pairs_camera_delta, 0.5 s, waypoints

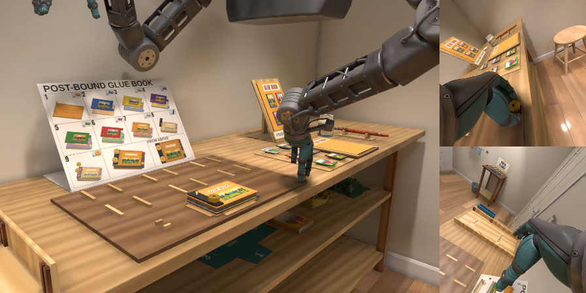R -330 -300 781, 0 97 24, -69 17 -71, 96, tips 15 -12 123, 21 106 124, 4 106 125, -13 107 122. L 227 76 963, -1 97 24, -37 22 -90, 35, tips 15 -22 124, 24 -72 125, 7 -72 125, -10 -40 66. Base. Camera 333, 0 -97 -24

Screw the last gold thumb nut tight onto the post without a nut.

R: position x=+0 y=+0 z=+0 | L: position x=+0 y=+0 z=+0 grip=-18 thumb thumb_x=+0 thumb_y=-9 thumb_z=+0 index index_x=+0 index_y=+9 index_z=+0 middle middle_x=+0 middle_y=+7 middle_z=-1 ring ring_x=+0 ring_y=+0 ring_z=+0
